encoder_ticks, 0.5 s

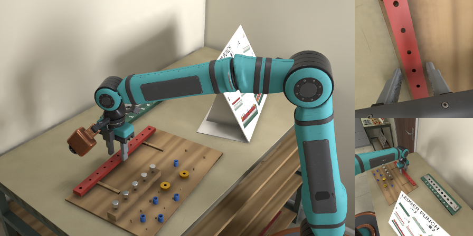R joints -26 9 97 0 73 -71, 674 301 40, 0 0 -100, -99 -13 0, 44. Base. Camera -143 1001 878, 53 -65 -55, -78 -63 0
1752,2154,3154,2049,2880,1235,44,0,0,2048

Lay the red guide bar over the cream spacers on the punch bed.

1751,2156,3162,2050,2870,1235,44,0,0,2048
